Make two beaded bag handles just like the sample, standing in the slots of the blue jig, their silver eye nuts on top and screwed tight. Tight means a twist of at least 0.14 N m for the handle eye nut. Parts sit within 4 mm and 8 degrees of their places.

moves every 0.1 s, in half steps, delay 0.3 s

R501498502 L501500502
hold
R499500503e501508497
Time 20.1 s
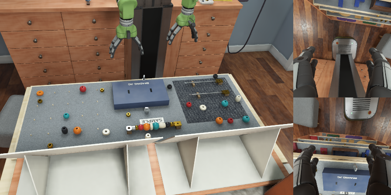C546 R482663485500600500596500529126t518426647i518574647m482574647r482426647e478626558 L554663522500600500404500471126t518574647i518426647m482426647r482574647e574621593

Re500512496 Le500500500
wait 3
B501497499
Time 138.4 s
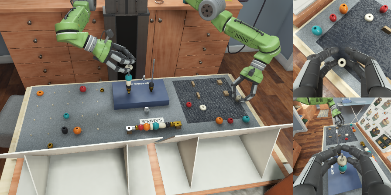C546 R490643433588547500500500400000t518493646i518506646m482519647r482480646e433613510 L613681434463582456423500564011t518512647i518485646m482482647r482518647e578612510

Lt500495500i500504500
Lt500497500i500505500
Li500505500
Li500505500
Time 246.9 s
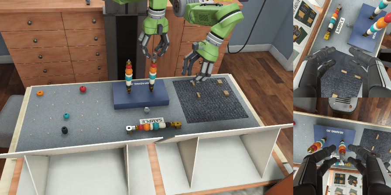C546 R511631441500600500584501554027t518478647i518522646m482522647r482478647e464592498 L551645424463590478450500586031t518523647i518477647m482476646r482524647e547610507

R494498485500384500500e504492486
R499498487500384500500e506494487
R501498486500384500500e508496486
R505500488500382500500e510498485
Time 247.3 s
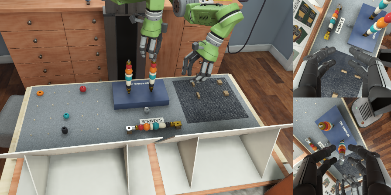C546 R509631438500600500514500599027t518478647i518522646m482522647r482478647e464591495 L551645424463590478450500586031t518523647i518477647m482476646r482524647e547610507

R509498488499382498500e513498486
R511498491499382498500e509500488
R513498495499384498500
R512498497498392501500
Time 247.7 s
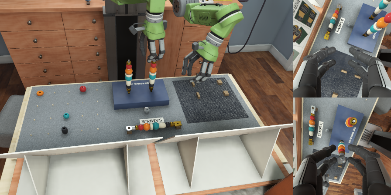C546 R510631435499600501434499575027t518478647i518522646m482522647r482478647e465590493 L551645424463590478450500586031t518523647i518477647m482476646r482524647e547610507

R507498500498432501500
hold
R498498504499496498500
hold
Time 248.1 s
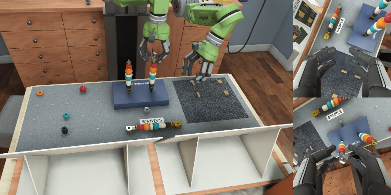C546 R513631433499600500400499505027t518478647i518522646m482522647r482478647e468591491 L551645424463590478450500586031t518523647i518477647m482476646r482524647e547610507

hold
hold
hold
R498500501502500499500t500505500i500495500m500494500r500506500
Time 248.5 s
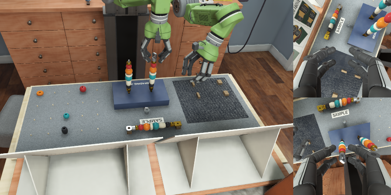C546 R514630433500600499400500500027t518478647i518522646m482522647r482478647e468592491 L551645424463590478450500586031t518523647i518477647m482476646r482524647e547610507

hold
R498500501t500505500m500494500r500506500
Rt500505500i500495500m500494499r500506499
Rt500505500i500495500m500494499r500506499
R497498502t500505500m500494500r500506500
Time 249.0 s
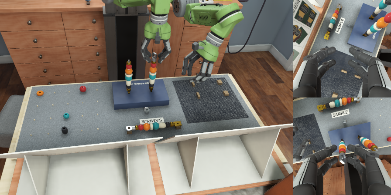C546 R514631433500600500400500500019t518482647i518518646m482517647r482483647e468592490 L551645424463590478450500586031t518523647i518477647m482476646r482524647e547610507

Rt500505500i500495500m500499500r500500499
Rt500505500i500495500r500499500
Rt500505500i500495500m500501499
R497498502500508500500t500505500i500495500
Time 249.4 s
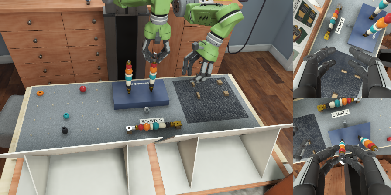C546 R514631433500600500400500500008t518488647i518513646m482513647r482487647e468592490 L551645424463590478450500586031t518523647i518477647m482476646r482524647e547610507

R490498503500548500500i500495500
R485498506500576500500t500501499i500497499m500496499r500504499
R493498504500516500500t500504497i500493496m500490497r500509497
R504498500500450500500t500503498i500496497m500493498r500506498
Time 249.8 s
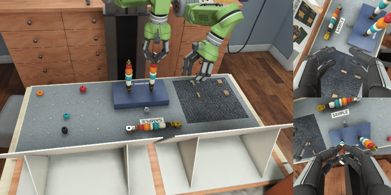C546 R513631433500600500400500507000t518494647i518508647m482515647r482486647e467591491 L551645424463590478450500586031t518523647i518477647m482476646r482524647e547610507

R500498500500486500500
R489498504500564500500t500502499m500497499
R483500510500608500500
R482498513500618500500
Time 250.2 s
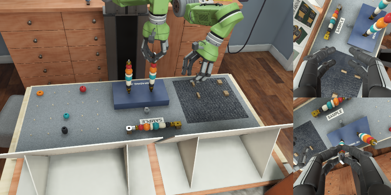C546 R513631433500600500401500511000t518494646i518507646m482511646r482489646e467590491 L551645424463590478450500586031t518523647i518477647m482476646r482524647e547610507

R484498516500618500500e488490511
R487500517500616500500e490500510
R492500518501616502500e493506508
R497498518501618502500e498506508
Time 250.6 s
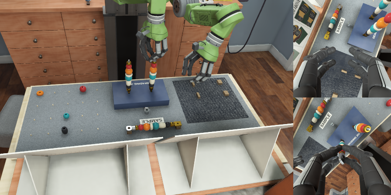C546 R510631434500600500436500577000t518494646i518507646m482511646r482489646e464587494 L551645424463590478450500586031t518523647i518477647m482476646r482524647e547610507

R501498518500616500500e498504508
R504498519500616500500e500504507
R506500518501618502500e502502503
R509500516501618502500e505500501
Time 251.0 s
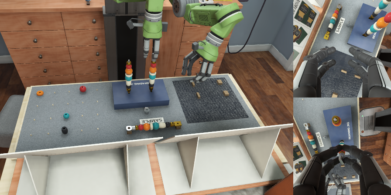C546 R509631438500600500517500599000t518494646i518507646m482511646r482489646e463588497 L551645424463590478450500586031t518523647i518477647m482476646r482524647e547610507

R511498512500616500500e506498499
R514500508500618500500e508498498
R515500505500618500500e509496495
R515500503500618500500e509498492
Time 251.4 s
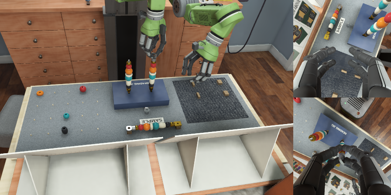C546 R511631441499600500586501551000t518494646i518507646m482511646r482489646e464589498 L551645424463590478450500586031t518523647i518477647m482476646r482524647e547610507

R515498498499616498500e511496491
R513498495499616498500e510494490
R510498490500616500500e511494487
R507500489500616500500e510494485
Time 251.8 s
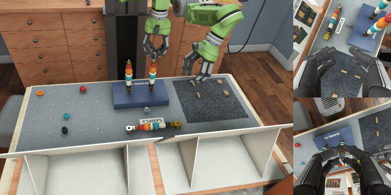C546 R515631441499600500595501468000t518494646i518507646m482511646r482489646e466588497 L551645424463590478450500586031t518523647i518477647m482476646r482524647e547610507

R504498486500618500500e508496486
R501498486499616498500e505498485
R498498485497616499500e504500486
R494498485498618501500e502502487
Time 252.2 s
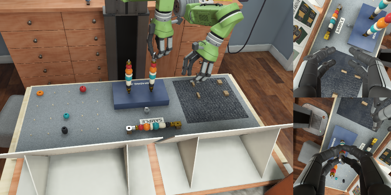C546 R518631439499600501538501407000t518494646i518507646m482511646r482489646e468586494 L551645424463590478450500586031t518523647i518477647m482476646r482524647e547610507

R490498487500618500500e498498489
R487498489500616500500e495498491
R483498491498616501500e494496494
R483498494498610501500e495500496
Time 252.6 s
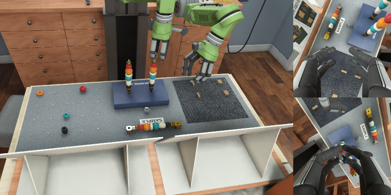C546 R518631435499600501454500411000t518494646i518507646m482511646r482489646e469586492 L551645424463590478450500586031t518523647i518477647m482476646r482524647e547610507

R489498497500570500500
R494500501500526500500
R497498502
hold
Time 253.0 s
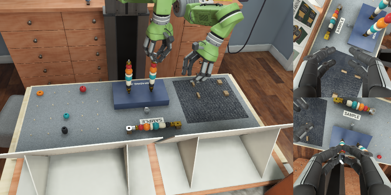C546 R515631433500600501404500471000t518494646i518507646m482511646r482489646e467585491 L551645424463590478450500586031t518523647i518477647m482476646r482524647e547610507

Ri500497499
Rt500498500i500501500m500500499r500500499
Rt500490500i500509500m500506500r500494500
Rt500485501i500514501m500510501r500490501
Rt500487501i500513501m500510501r500490501
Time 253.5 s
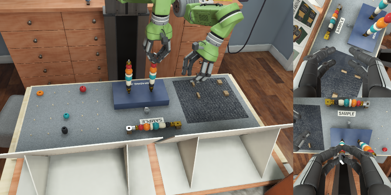C546 R515631433499600501403500476000t518494646i518507646m482511646r482489646e467585491 L551645424463590478450500586031t518523647i518477647m482476646r482524647e547610507

hold
Rr500497500
hold
hold
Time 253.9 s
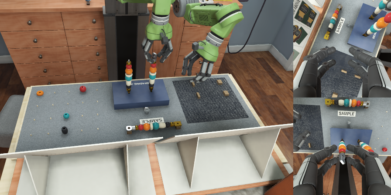C546 R515631433499600501403500476026t518479647i518521647m482521647r482479647e467585491 L551645424463590478450500586031t518523647i518477647m482476646r482524647e547610507

hold
R499498503499492498500
R506498506499452498500
R510500510500408500500
R510500513500388500500
R508498514500384500500
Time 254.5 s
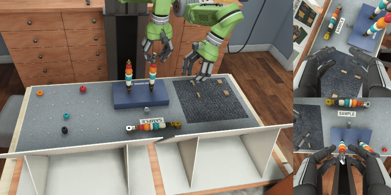C546 R515631433500600500405500470027t518478647i518522647m482522647r482478647e468586492 L551645424463590478450500586031t518523647i518477647m482476646r482524647e547610507

R506498518500384500500
R502498520500384500500e503508505
R498498520502384499500e498502508
R495500519502384499500e494498510 Le501500497
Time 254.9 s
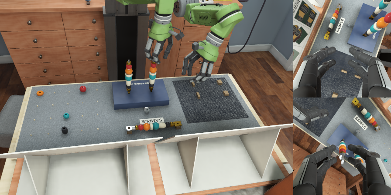C546 R518631435499600500457500410027t518478647i518522647m482522647r482478647e469589492 L551645424463590478450500586031t518523647i518477647m482476646r482524647e547610507

R490500519500384500500e494502510
R487498517500384500500e493502508
R485498514502384499500e491500508 Le501500497
R483498510502384499500e490498506 Le501502497
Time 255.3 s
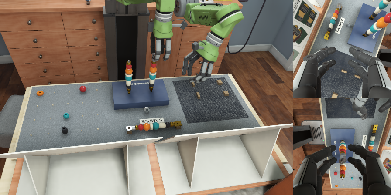C546 R518631439500600500540500409027t518478647i518522647m482522647r482478647e468590495 L551645424463590478450500586031t518523647i518477647m482476646r482524647e547610507

R481500507500382500500e491502505
R480500505500384500500e492506502
R479498500500384500500e495506499
R482498497500384500500e494504494 Le501494497
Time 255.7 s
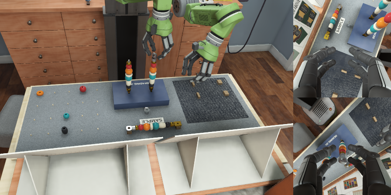C546 R515631441500600500596500471027t518478647i518522647m482522647r482478647e465591497 L551645424463590479450500586031t518523647i518477647m482476646r482524647e547610507

R483498494500382500500e498502492
R483500491500382500500e497500490
R487500489500382500500e498498489
R492498486500384500500e500492488 Le501502497
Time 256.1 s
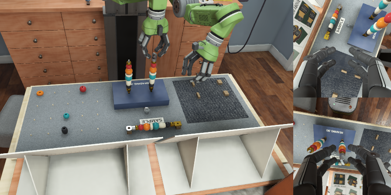C546 R511631441500600500584500554027t518478647i518522647m482522647r482478647e464592497 L551645424463590478450500586031t518523647i518477647m482476646r482524647e547610507

R495498484500384500500e504492486
R498498485500384500500e505494485
R501498486499382498500e508496486
R504498486499384498500e510498485
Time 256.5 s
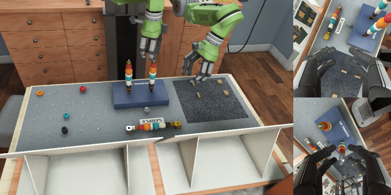C546 R509631438500600501514499599027t518478647i518522647m482522647r482478647e464590495 L551645424463590478450500586031t518523647i518477647m482476646r482524647e547610507

R507498489499382498500e510500485
R511498491499382498500e511500487
R513500495499384498500
R512498497499392498500
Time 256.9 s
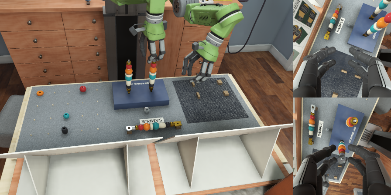C546 R510631434500600501434499575027t518478647i518522647m482522647r482478647e465590492 L551645424463590478450500586031t518523647i518477647m482476646r482524647e547610507

R507498500499430498500
hold
R499498503500496500500
hold
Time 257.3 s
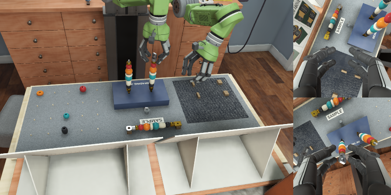C546 R513631433500600501400500505027t518478647i518522647m482522647r482478647e468592490 L551645424463590478450500586031t518523647i518477647m482476646r482524647e547610507

hold
R495498503497500499500t500504500i500497500m500497500r500503500
Rt500506500i500494500m500495500r500505500
Rt500506500m500495500
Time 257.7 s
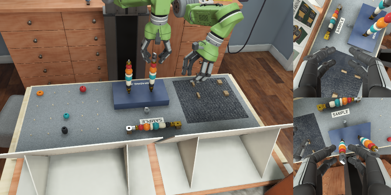C546 R514631433500600501400500500027t518478647i518522647m482522647r482478647e468591490 L551645424463590478450500586031t518523647i518477647m482476646r482524647e547610507

R498500504t500506500i500494500m500495500r500505500
Rt500506500i500494500m500495500r500505500
Rt500506500i500494500m500495500r500505500
Rt500506500i500494500m500494500r500505500
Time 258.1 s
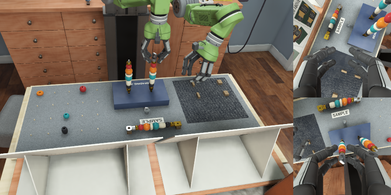C546 R513631433500600500400500500016t518484647i518517647m482518647r482482647e468592491 L551645424463590478450500586031t518523647i518477647m482476646r482524647e547610507

Rt500506500i500494500m500494500r500505500
Rt500505500i500494500m500500499r500500499
R497498502500508500500t500502499i500497499m500496498r500503499
R490498503500550500500t500504497i500494496m500491496r500508496
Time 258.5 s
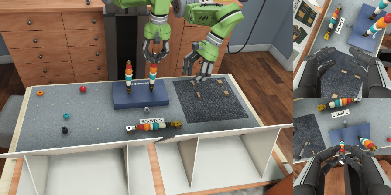C546 R514631433500600500400500500002t518492647i518510647m482513647r482486647e468592491 L551645424463590478450500586031t518523647i518477647m482476646r482524647e547610507

R485498506499578498500t500503498i500495497m500492498r500507498
R493498504500516500500i500496498m500494498r500506498
R504498500500448500500
R500498500500484500500
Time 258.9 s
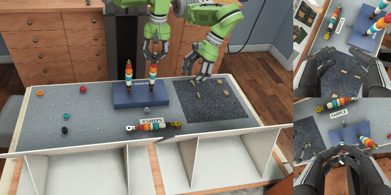C546 R513631433500600500403500523000t518494646i518507646m482511646r482488646e466591492 L551645424463590478450500586031t518523647i518477647m482476646r482524647e547610507

R490498503500558500500
R483498507500598500500
R482498513500606500500
R483498515500608500500e489490513
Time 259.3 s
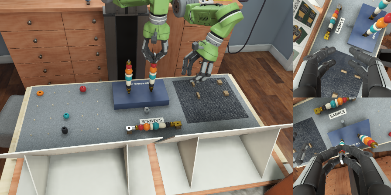C546 R512631433500600500403500523000t518494646i518507646m482510646r482490646e466590492 L551645424463590478450500586031t518523647i518477647m482476646r482524647e547610507

R487500517500608500500e490498510
R491498517500608500500e494502510
R496498516500608500500e496504509
R498500517500608500500e500506507
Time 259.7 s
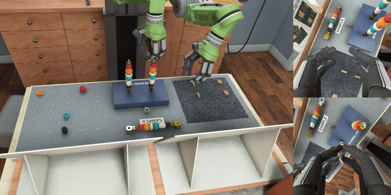C546 R510631435500600500447500585000t518494646i518507646m482510646r482489646e463588495 L551645424463590478450500586031t518523647i518477647m482476646r482524647e547610507

R501498518500606500500e500506507 Le502494496
R503498517500596500500e502502503
R504500514502584499500e504502502
R502500511502570499500e504502500
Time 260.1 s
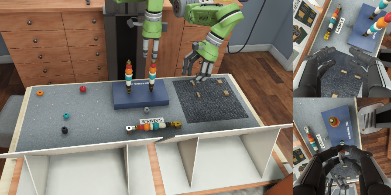C546 R509631438500600499524501597000t518494646i518507646m482510646r482489646e463589497 L551645424463590479450500586031t518523647i518477647m482476646r482524647e547610507

R502498508500558500500t500502498i500497498e502502499
R501498506500544500500e502500499
R501500506500532500500t500502499
R500500504500518500500i500497499
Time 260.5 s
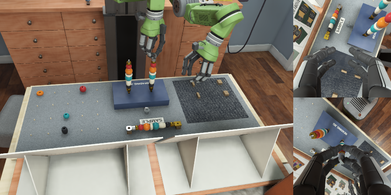C546 R510631441500600500573500568000t518494646i518507646m482511646r482489646e463590498 L551645424463590478450500586031t518523647i518477647m482476646r482524647e547610507

hold
hold
hold
hold
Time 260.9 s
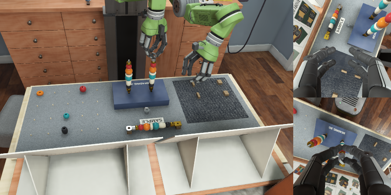C546 R511631441499600499585501552000t518494646i518507646m482511646r482489646e463589499 L551645424463590478450500586031t518523647i518477647m482476646r482524647e547610507

hold
R497500502
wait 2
R497500502t500501500i500498499m500496499r500503499
Rt500494500i500504500m500502499r500498499
Rt500487500i500512500m500509500r500492500
Rt500485500i500514501m500511500r500490500
Rm500510501r500491501
Rm500505500
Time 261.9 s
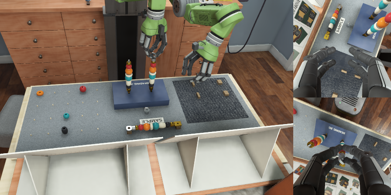C546 R511631441499600500585501553001t518491646i518509646m482512646r482487646e463589499 L551645424463590478450500586031t518523647i518477647m482476646r482524647e547610507

Rr500498500
hold
hold
hold
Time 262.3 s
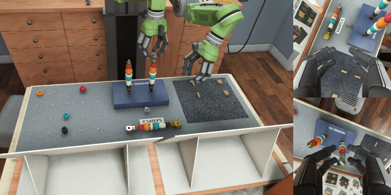C546 R511631441499600500585501553027t518478646i518522647m482522646r482478646e463589499 L551645424463590478450500586031t518523647i518477647m482476646r482524647e547610507

R495498499499480498500
R491498496500446500500
R487500494500420500500
R488498491500412500500
R492500493500430500500
R496498498500466500500e503500494
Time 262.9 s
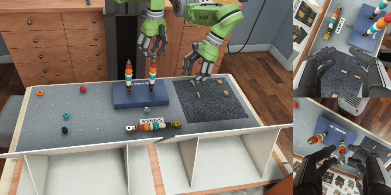C546 R510631440500600500569500573027t518478646i518522647m482522646r482478646e463591498 L551645424463590478450500586031t518523647i518477647m482476646r482524647e547610507

hold
hold
hold
Rt500504500i500495500m500496500r500504500
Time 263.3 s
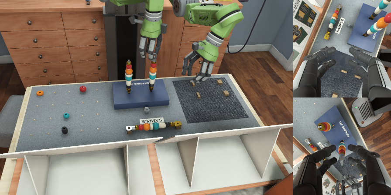C546 R509631439500600500535500594027t518478646i518522647m482522646r482478646e463592497 L551645424463590478450500586031t518523647i518477647m482476646r482524647e547609507

R499498503500498500500
Rt500504500i500495500m500496500r500504500
Rt500504500i500495500m500496500r500505500
Rt500504500i500495500m500496500
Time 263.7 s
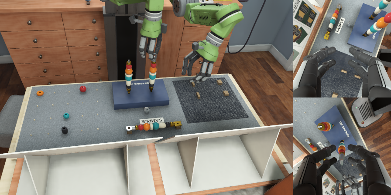C546 R509631439500600500535500594023t518480646i518520647m482521646r482479646e463592497 L551645424463590478450500586031t518523647i518477647m482476646r482524647e547610508

Rt500504500i500495500m500496500r500504500
Rt500504500i500494500m500496500r500505500
Rt500504500i500494500m500496500
Rt500504500i500494499m500496500r500505500
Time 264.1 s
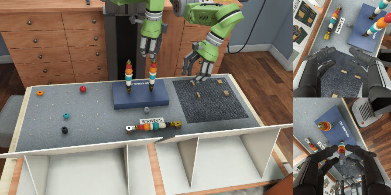C546 R509631439500600500534500594012t518485646i518514647m482516646r482484646e463592497 L551645424463590478450500586031t518523647i518477647m482476646r482524647e547610508

R499498503500506500500t500504500i500494499m500496500r500505500
R501498506500536500500t500504500i500496500m500496500r500505500
R504498511499566498500t500504500m500496500r500505500
R505500513499582498500t500505500m500501500r500500499
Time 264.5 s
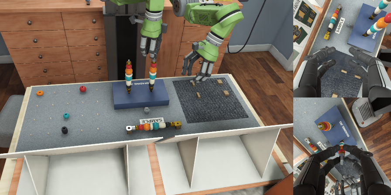C546 R509631439500600500535500594001t518490646i518507647m482512646r482489647e463592497 L551645424463590478450500586031t518523647i518477647m482476646r482524647e547610508

R504500511500584500500t500503498i500494497m500495497r500506497e504494502
R506500510500584500500t500502498i500494497m500494497e506502499
R509498508500584500500e508498498
R510498506500584500500e509496495
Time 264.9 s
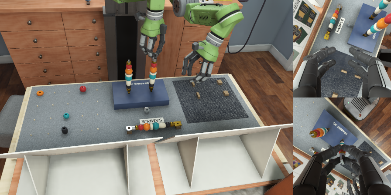C546 R511631441500600499574500567000t518493647i518506647m482512647r482490647e463590498 L551645424463590478450500586031t518523647i518477647m482476646r482524647e547610507

R511498503502580499500e509496495
R508498502501570497500e508500493
R505498501499558498500
R504500502500544500500
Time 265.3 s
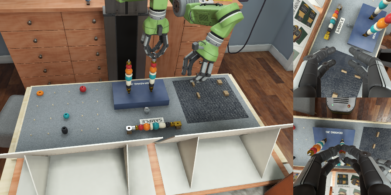C546 R513631442499600500599501512000t518492646i518505646m482512647r482490647e465589498 L551645424463590478450500586031t518523647i518477647m482476646r482524647e547610507

R503500501500532500500
R501498502500518500500
hold
hold
